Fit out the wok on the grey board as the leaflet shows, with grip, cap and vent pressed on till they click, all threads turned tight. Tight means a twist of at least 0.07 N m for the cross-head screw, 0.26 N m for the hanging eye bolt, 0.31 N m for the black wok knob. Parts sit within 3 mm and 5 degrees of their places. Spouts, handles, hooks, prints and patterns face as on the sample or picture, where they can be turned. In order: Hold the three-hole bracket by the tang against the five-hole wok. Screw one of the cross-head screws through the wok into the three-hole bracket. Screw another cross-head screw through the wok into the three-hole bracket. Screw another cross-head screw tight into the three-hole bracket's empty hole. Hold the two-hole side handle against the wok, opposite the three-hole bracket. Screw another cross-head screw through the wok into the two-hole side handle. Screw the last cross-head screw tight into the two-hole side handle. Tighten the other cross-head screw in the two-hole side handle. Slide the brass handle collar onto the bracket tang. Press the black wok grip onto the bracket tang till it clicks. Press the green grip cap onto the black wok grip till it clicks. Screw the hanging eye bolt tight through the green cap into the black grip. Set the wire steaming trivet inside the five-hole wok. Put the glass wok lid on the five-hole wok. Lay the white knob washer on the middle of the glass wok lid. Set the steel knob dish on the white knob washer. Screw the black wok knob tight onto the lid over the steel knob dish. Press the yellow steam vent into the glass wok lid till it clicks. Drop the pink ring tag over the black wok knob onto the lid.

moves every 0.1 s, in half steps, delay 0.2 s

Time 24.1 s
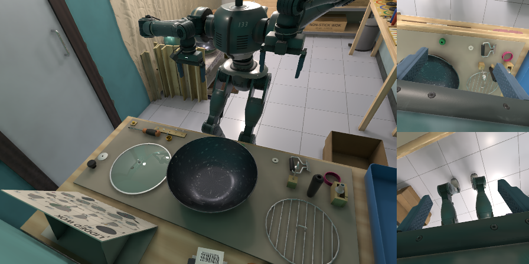C544 R480632471500600500414500552110e430586526 L559601415500600500585500448110e620553459

hold
B501501500
B503504501
B506509503
B508514504
B511519505
B514523505
B517526506
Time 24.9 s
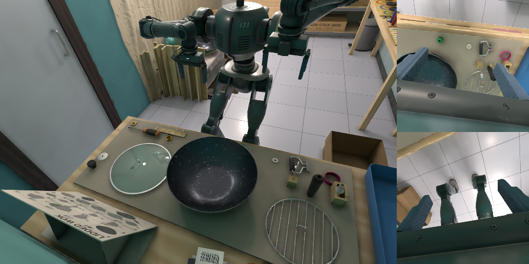C544 R482632467500600500414500551110e432586522 L562601412500600500586500448110e623553456

B518529508
B520532509
B521535509
B522537509
B523538510
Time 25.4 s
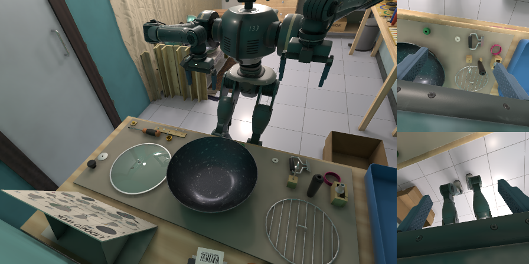C544 R492632450500600500413500549110e440586504 L573601397500600500587500451110e633553443

B524538510
B524538510
B523538510
B523537510
B522536509
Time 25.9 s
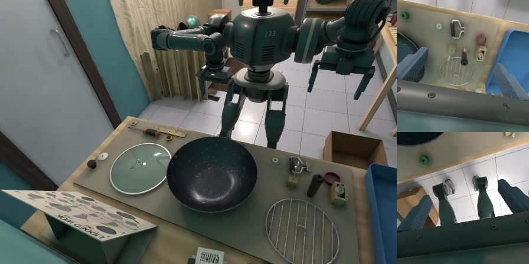C544 R507632427500600500411500546110e453586479 L590601377500600500589500454110e648553425

B521534508
B519531508
B517527508
B515524507
B512520505
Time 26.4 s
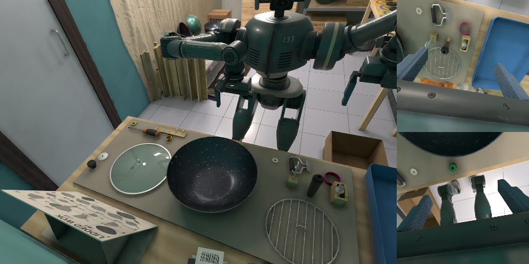C544 R522632406500600500410500543110e466586456 L606601359500600500590500457110e662553409

B510516504
B507512503
B505507502
hold
hold
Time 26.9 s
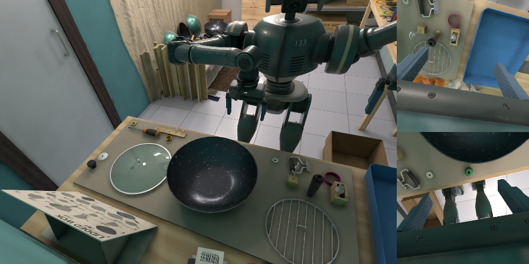C544 R530632395500600500409500541110e473586444 L615601350500600500591500458110e670553400

hold
hold
hold
hold
hold
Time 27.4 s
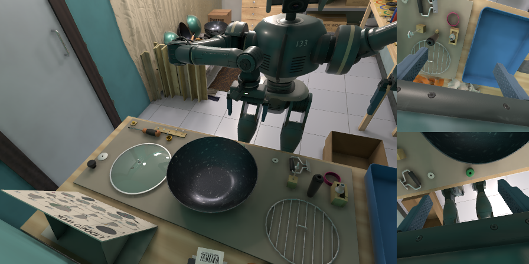C544 R530632395500600500409500541110e473586443 L615601349500600500591500458110e671553400

hold
L502500498498502500500
L506498497496504500500
L509496493492506499500
L513494489490510499500e509494513
L516492488486512498500e510492519
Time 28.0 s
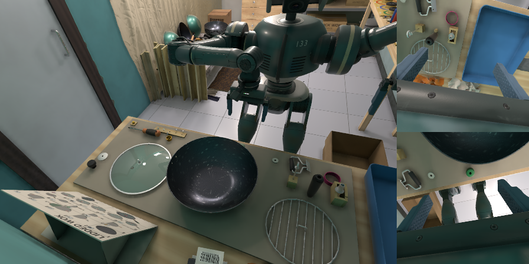C544 R530632395500600500409500541110e473586443 L616601349500600498590499457110e671554400

L520488486484516498500e514492522
L524488485480518496500e520494522
L528486481478522495500e521494525
L531484479477524493500e523496529
L533482480475526491500e524498533
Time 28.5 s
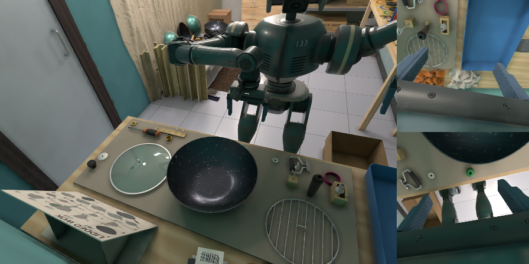C544 R530632395500600500409500541110e473586443 L621599345501599483583490445110e675552405

L533478480471530489500e528500536
L535476480469534486500e532502538
L537474480468536484500e532504540
L537472480468538482500e533506542
L534468484466540478500e533510544
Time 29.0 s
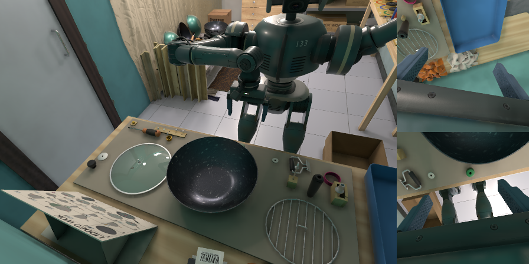C544 R530632395500600500409500541110e473586443 L630593340502591458563467430110e682552414

L532468486465544474500e535514544
L527468489463546470500e537520545
L523466493462546467500e537522545
L517466496460548463500e537528545
L505464491455554458500e536532540
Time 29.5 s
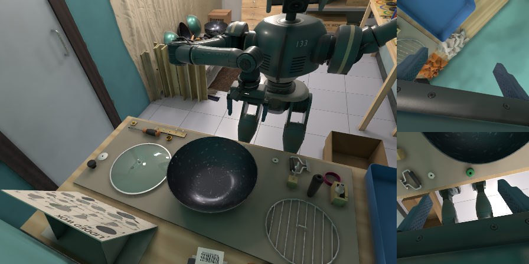C544 R530632395500600500409500541110e473586443 L639585336498572431522433429110e691555425

L490468481447560452500e531536530
L477476475444562447500e526534521
L462484483442562447500e522532515
L450486498440564445500e521532513
L440488513438564446500e521536509
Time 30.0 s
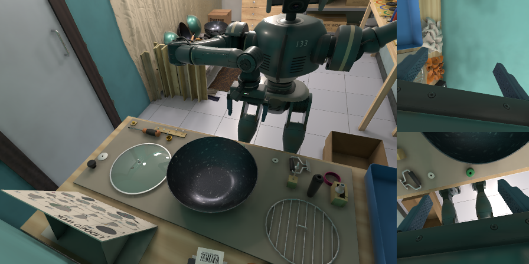C544 R530632395500600500409500541110e473586443 L637577332479538410460413472110e700564434

L442480517436558460500e522548499
L450466514441552485500e524564483
L459462509449548502500e522576466
L458470511455546507500e515576455
L449488522459548503500e508578449
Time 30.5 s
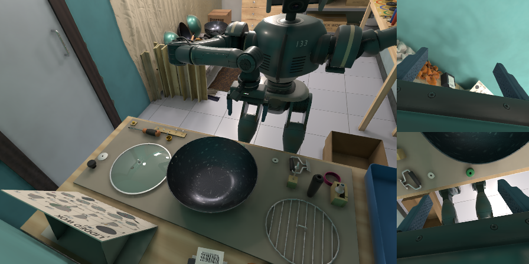C544 R530632395500600500409500541110e473586443 L623571334440500420438436546110e706576435

L440506533464550498500e499572443
L431528542467554488500e491568439
L424546547468554480500e484560434
L421562551471552474500e477550435
L423578555473552469500e471542436
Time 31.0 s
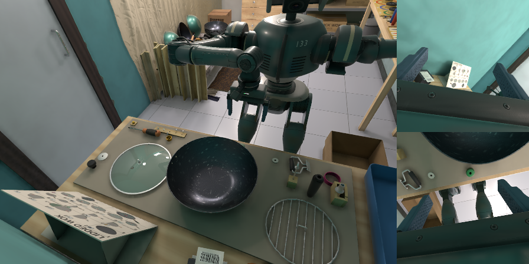C544 R530632395500600500409500541110e473586443 L608571342411481459469460586110e707595421

Re500500502 L427592554474552463500e465534436
L436602551477550457500e463526437
L444610550478546451500e459516439
L455618541478542447500e455510440
L470614531478540445500e450504442
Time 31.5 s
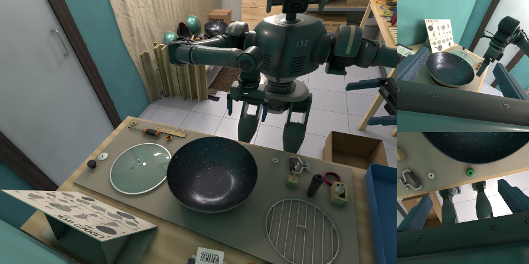C544 R530632395500600500409500541110e473586443 L589594356401509506505487599110e699605404

L484612520479536441500e450496446
L497606510477530439500e451490452
L508596499477526439500e453484456
L518584488477520441500
L525570479477516443500
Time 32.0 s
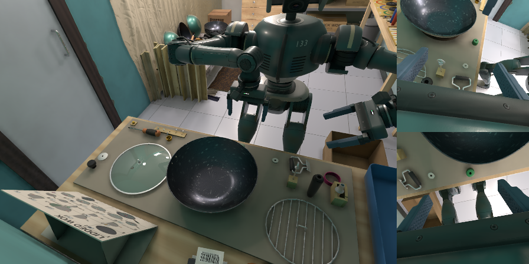C544 R530632395500600500409500541110e473586443 L583624362425560529533496594110e686606389

L532556471477512443500
L534542466476510445500
L535530462476506451500e458472477
L535518462477504455500
L535508462479502457500
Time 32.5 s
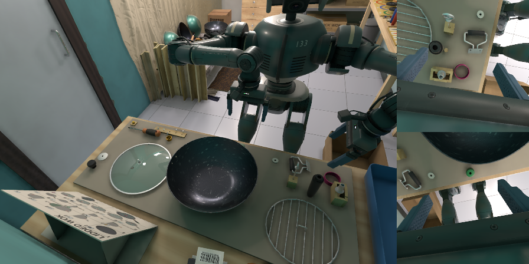C544 R530632395500600500409500541110e474586443 L590640355469593519543496590110e674601380

L530502465480500461500
L528496467482498468500
L523492473483498474500
L521490478484498478500
L516492482488498482500
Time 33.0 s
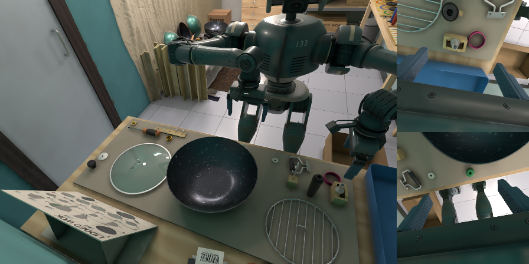C544 R530632395500600500409500541110e474586443 L598641345503600501542497591110e665595376

L512492487491498487500
L505494493495500491500
L502498496
hold
hold
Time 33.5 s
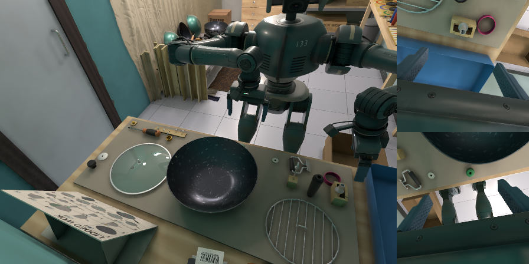C544 R530632395500600500409500541110e473586443 L601639342516598493541500591110e662593375

hold
L498520502500500500460
L498542502500500500460
L500566502500500500460
L500578500500498500460
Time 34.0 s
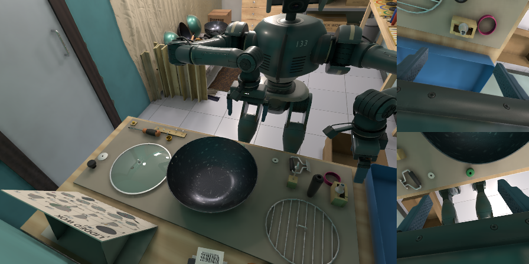C544 R530632395500600500409500541110e474586443 L601642342516598493541500591105e662593375

L500576500500498500460e500524498
L500562500500500500460e498518498
L500544502500502502460e502512500
L500530502500500502467
L500514500
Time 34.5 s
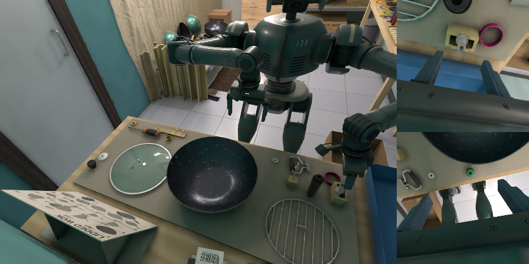C544 R530632395500600500409500541110e473586443 L601660342516598493540500592059e662600374

L500504500
hold
hold
L498508498
L496516496
L495524495500502498500
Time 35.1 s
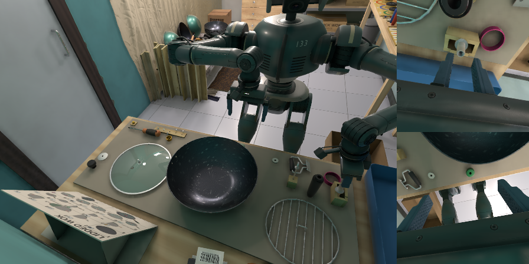C544 R530632395500600500409500541110e473586443 L601663342516599493540500592031e662601374

L495528495
L498530498
L500528500
L500524500
L500520500
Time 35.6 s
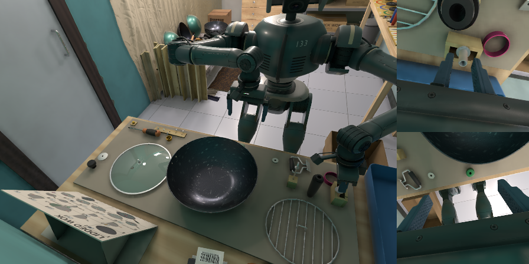C544 R530632395500600500409500541110e474586443 L600669341516598493541499591031e660604374

L500512500
hold
hold
hold
L500498500500500500469
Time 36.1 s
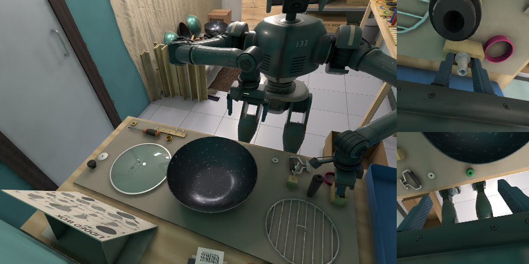C544 R530632395500600500409500541110e474586443 L600673341516598493541500591031e660605374

hold
L500500500
hold
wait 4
L500488500
L500476500
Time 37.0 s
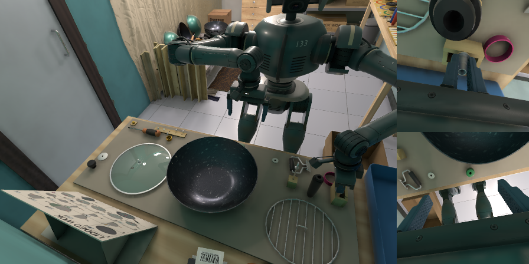C544 R530632395500600500409500541110e473586443 L600673341516598493541500591014e660605374

L500460500
L498452500
L498444500
L493444495500500502500
L465458474505500511500
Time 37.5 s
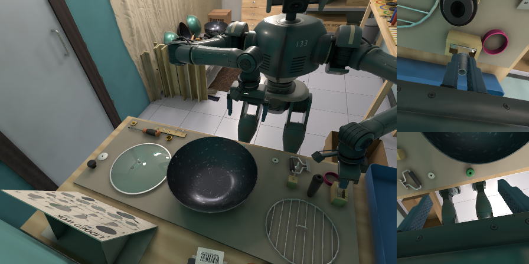C544 R530632395500600500409500541110e473586443 L600664341516598493541500591014e660603374

L431478450510500519500
L409494435513500528500
L399500436514500534500
L397500450517500542500
L399500466519500547500
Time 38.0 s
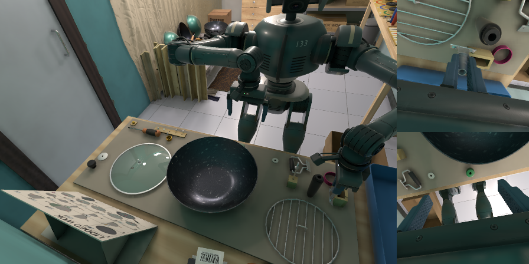C544 R530632395500600500409500541110e474586443 L585657330500600501541499591014e651601371

L411500486519500547500
L421502501521500547500
L436502513520500549500
L447504522521500547500
L458506531521500547500
